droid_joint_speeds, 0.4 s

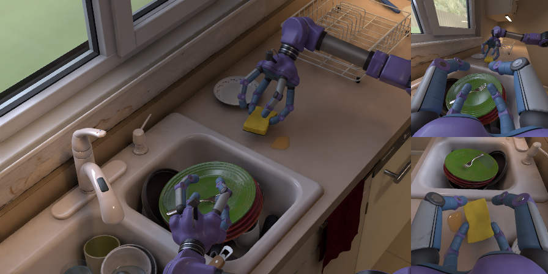R joints 28 47 67 -124 108 -155, 653 -481 80, 35 69 -63, 43 -72 -55, 83, tips 0 -51 179, 52 0 179, 0 52 179, -52 0 179. L joints 49 -5 41 120 -105 78, 736 -64 150, -1 -100 0, -71 1 70, 66, tips 0 43 179, 43 0 179, 0 -43 179, -42 0 179. Camera 502 1104 1362, 15 -74 -66, -98 -17 -3

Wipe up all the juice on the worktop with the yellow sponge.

[0.00, 0.01, -0.02, -0.04, 0.10, -0.13, 0.59, 0.000, 0.000, 0.000, 0.000, 0.000, 0.000, 0.000, 0.003, -0.001, 0.003, 0.000, -0.001, 0.00, 0.00, 0.00, 0.00, 0.00, 0.00, 0.66, 0.000, 0.000, 0.000, 0.000, 0.000, 0.000, 0.000, 0.000, 0.000, 0.000, 0.000, 0.000]
